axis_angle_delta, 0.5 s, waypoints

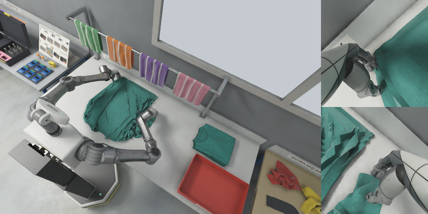R 683 -272 21, 0 0 -100, 100 0 0, 48, tips 13 19 134, 25 83 135, 7 83 135, -11 83 131. L 849 279 22, 0 0 -100, -99 14 0, 47, tips 13 -19 134, 25 -83 136, 7 -83 135, -11 -84 131. Base. Camera -33 -627 1461, 50 20 -84, 52 -85 11

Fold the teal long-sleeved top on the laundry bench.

right position: -0.1 0.0 -0.7; gripper: 4.7; thumb: 0.0 0.0 0.0; index: 0.0 0.0 0.0; middle: 0.0 0.0 0.0; ring: 0.0 0.0 0.0
left position: 0.0 0.1 -0.5; gripper: 4.7; thumb: 0.0 0.0 0.0; index: 0.0 0.0 0.0; middle: 0.0 -0.1 0.0; ring: 0.0 0.0 0.0
base: 0.0 0.0 0.0
